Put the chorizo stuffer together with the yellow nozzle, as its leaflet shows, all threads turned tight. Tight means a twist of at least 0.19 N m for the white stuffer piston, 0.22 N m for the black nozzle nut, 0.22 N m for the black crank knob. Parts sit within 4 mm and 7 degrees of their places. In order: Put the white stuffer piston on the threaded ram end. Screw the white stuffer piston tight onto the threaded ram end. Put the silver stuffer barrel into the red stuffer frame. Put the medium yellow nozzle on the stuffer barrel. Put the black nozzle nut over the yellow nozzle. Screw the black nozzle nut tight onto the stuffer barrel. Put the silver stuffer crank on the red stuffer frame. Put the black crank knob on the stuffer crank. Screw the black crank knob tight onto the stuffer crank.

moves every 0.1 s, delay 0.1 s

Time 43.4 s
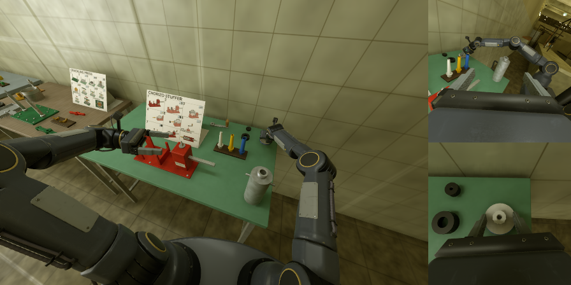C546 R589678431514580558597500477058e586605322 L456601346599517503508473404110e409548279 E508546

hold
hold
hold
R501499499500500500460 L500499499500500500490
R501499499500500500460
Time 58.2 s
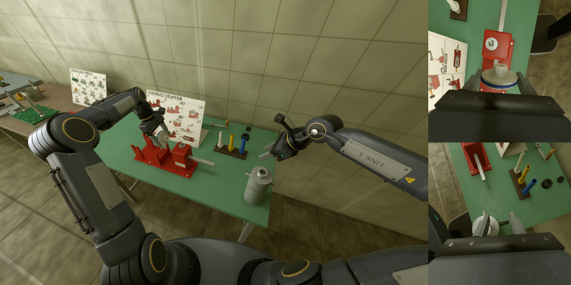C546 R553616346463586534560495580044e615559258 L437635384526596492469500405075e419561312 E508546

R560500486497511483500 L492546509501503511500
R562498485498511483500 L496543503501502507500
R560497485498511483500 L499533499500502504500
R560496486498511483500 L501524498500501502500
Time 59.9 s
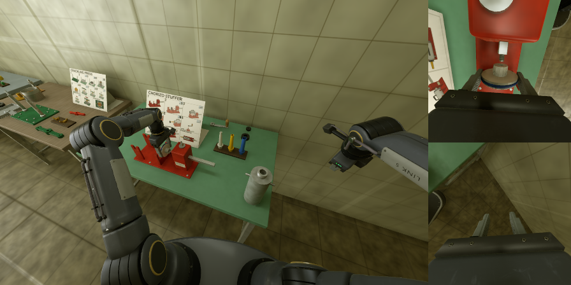C546 R615613332534590528574456552044e592542239 L432662389506599491464493407075e423571323 E508546

hold
hold
L502498498500500501500
L504497497
L505497497
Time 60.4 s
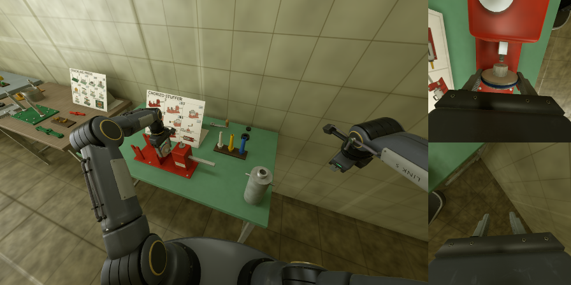C546 R615613332534590528574456552044e592541239 L433662388505599491464493407075e423571323 E508546

L504498497
L504499497
L504499497
L503499498
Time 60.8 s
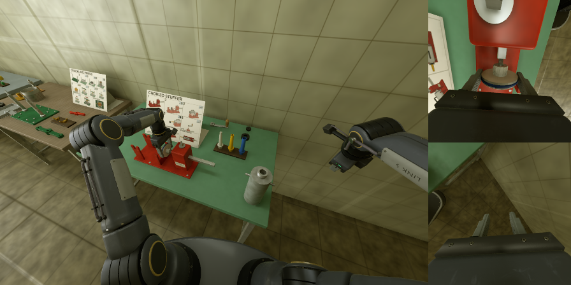C546 R615613332534590528574456552044e592541239 L434662388505599491464493407075e424569322 E508546

hold
hold
L501499499
L502499498
L503499498
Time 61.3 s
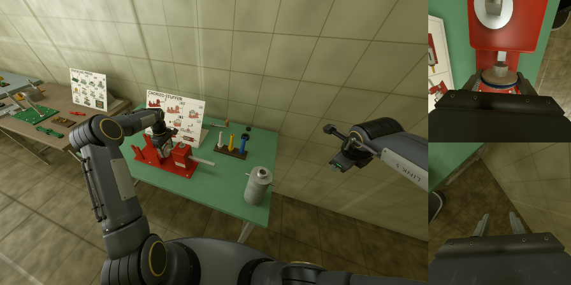C546 R615613332534590528574456552044e592541239 L435662387505599491464493407075e424569322 E508546

L502499498501501499500
L501499499509501496500
L502499500517500493500
L502499501521500492500
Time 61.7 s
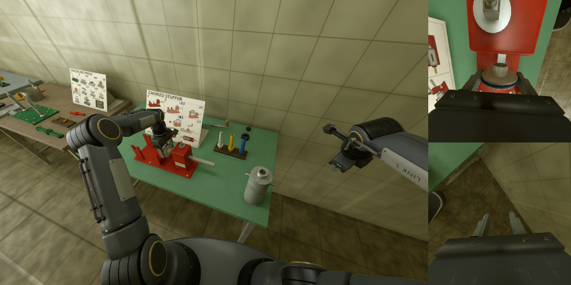C546 R615613332534590528574456552044e592541239 L436662387507600496464499407075e423567320 E508546

L502499501521500492500
L502499501521501491500e477492475
L502499501521501491500
L502499501521501492500
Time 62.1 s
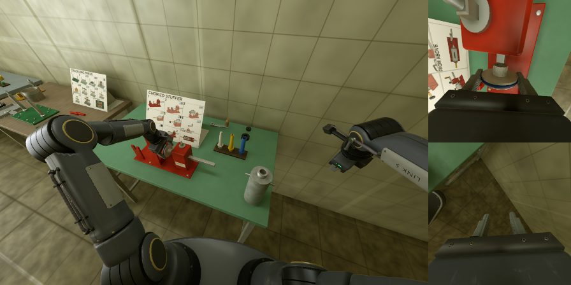C546 R615613332534590528574456552044e592542239 L437662388519594528466533412075e414561309 E508546

L502499500518500493500
L501499500510500496500
L501499499504500498500
hold
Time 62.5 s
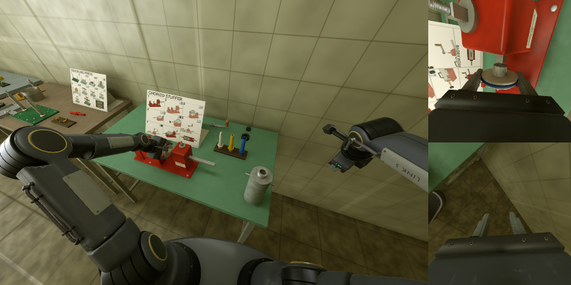C546 R615613332534590528573456552044e592542239 L437661389528582550471557423075e406562302 E508546

R500499499 L501499499501500500500
hold
hold
hold
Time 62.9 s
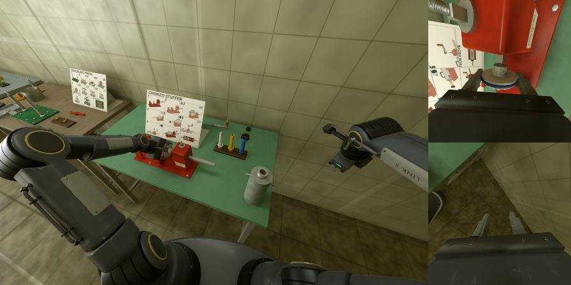C546 R615613332534590528574456552044e592542239 L437661389528581552471558424075e405562301 E508546

L501499499500501500511
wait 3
L500499499500500500500
hold
L503499498
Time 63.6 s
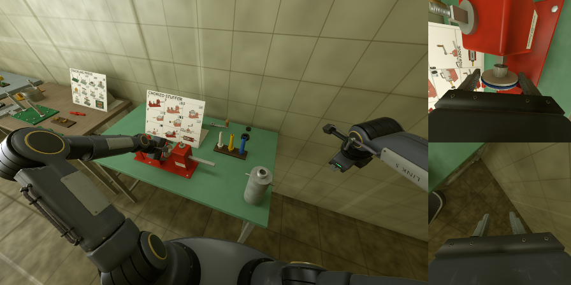C546 R615613332534590528574456552044e592542239 L437661389528581552471558424086e405563301 E508546

L508499496
L512498494
L512498493
L509499494
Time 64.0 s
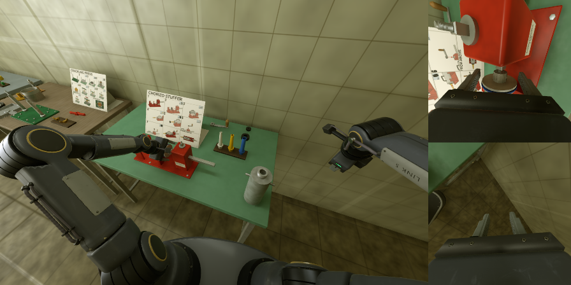C546 R615613332534590528574456552044e592542239 L441661387528581552471559424086e406561301 E508546

hold
hold
hold
L500499499
L501497500500500500460
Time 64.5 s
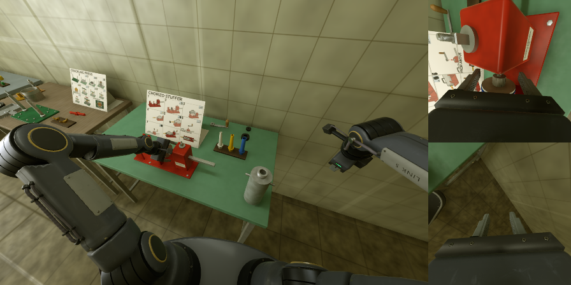C546 R615613332534590528574456552044e592542239 L442661386528581551471558424086e408560301 E508546

L502493501500500500460
L504500507500500500460
L507519516
L506528514
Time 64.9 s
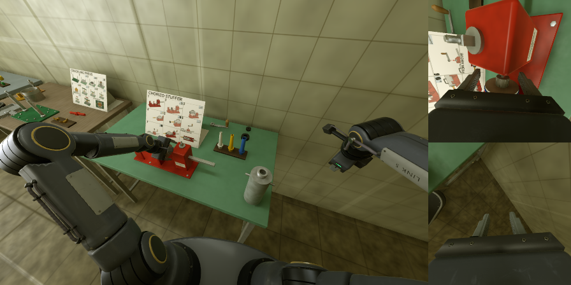C546 R615613332534590528574456552044e592542239 L444661389528581551471558424081e409560302 E508546

L501521501501499500463
L495500486501499500500
L492479476
L494471483
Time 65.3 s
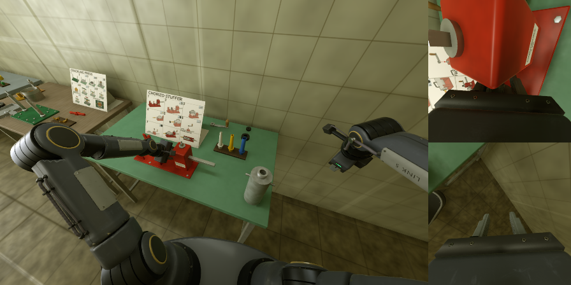C546 R615614332534590528574456552044e592542239 L444666388528581552471559425039e408564307 E508546

L498479494
L504498511
L508520521
L507527517
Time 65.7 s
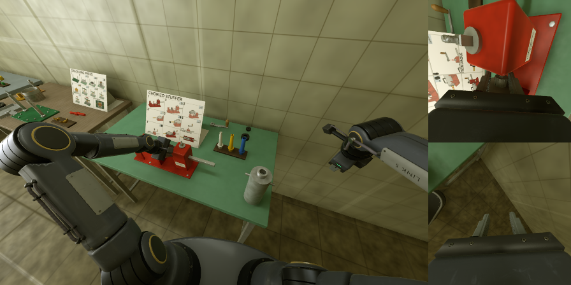C546 R615613332534590529574456552044e592542240 L443662389528581551471558424037e409560302 E508546

L502519503
L496500487
L492479476
L493471481e494484472
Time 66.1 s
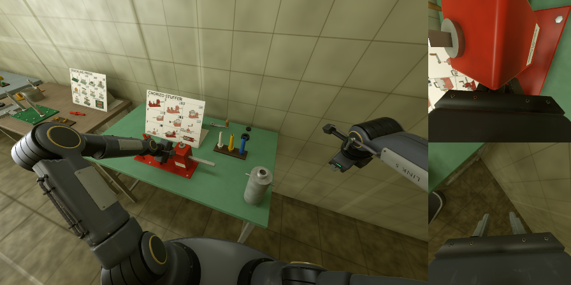C546 R615614332534590528574456552044e592542239 L444666388528581552471559424037e409564307 E508546

L498477494e498491485
L504497511e502504508
L509520522e505517527
L507528518e502521527
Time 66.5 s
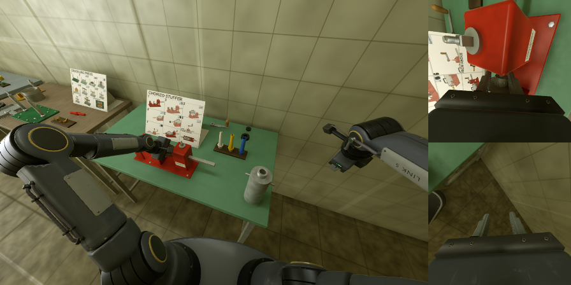C546 R615613332534590529574456551044e592542240 L444661388528581551471558424037e408560302 E508546

L502519504e498513512
L495501488e495498493
L491479476
L494471481
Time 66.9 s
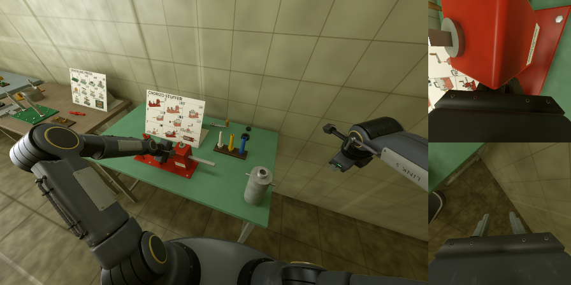C546 R615613332534590528574456552044e592542239 L444666388528581552471559424037e408564306 E508546

L499479494
L504497511
L508520522
L507527517
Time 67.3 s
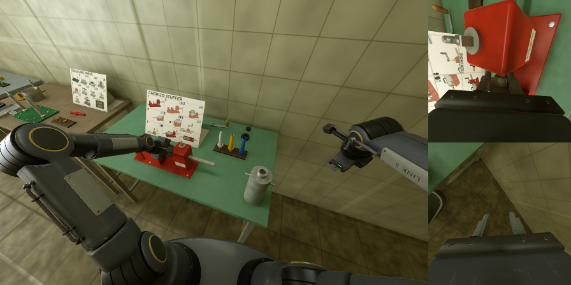C546 R615613332534590529573456552044e592541240 L444661388528581551471558424038e408560302 E508546

L502519504
L496501488
L491479477
L493471481
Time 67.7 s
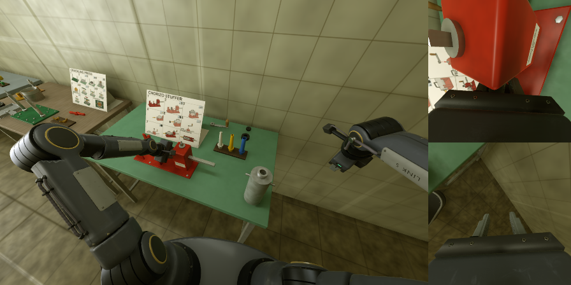C546 R615613332534590528574456552044e592541239 L444666388528581552471559424037e408564306 E508546

L498479495
L504497511
L509520521
L507527517
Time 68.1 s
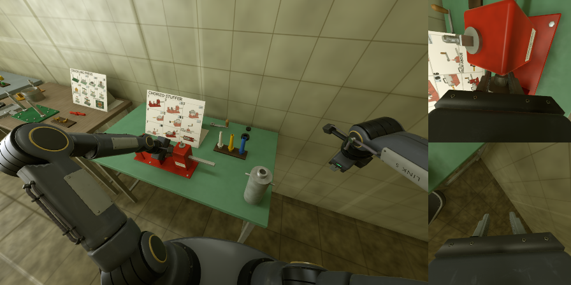C546 R615613332534590529573456552044e592541240 L443661388528581551471558424037e408560302 E508546

L502520504
L496502488
L492479477
L493471481
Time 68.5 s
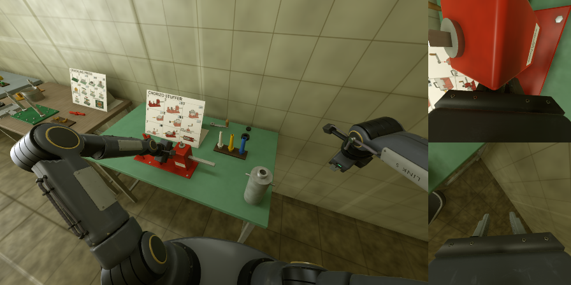C546 R615613332534590528574456552044e592541239 L444666388528581552471559424037e408564306 E508546

L498478494
L504497511
L509520522
L507527517
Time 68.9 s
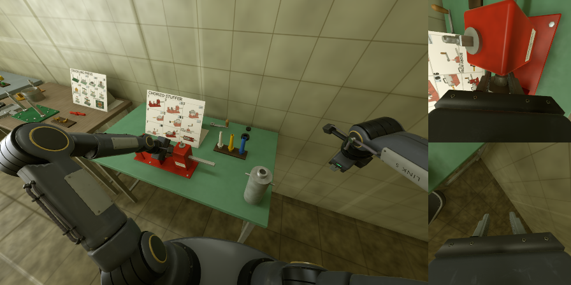C546 R615613332534590529573456552044e592541240 L444661389528581552471558424037e409560302 E508546

L501519503
L495501488
L492479477
L493473478
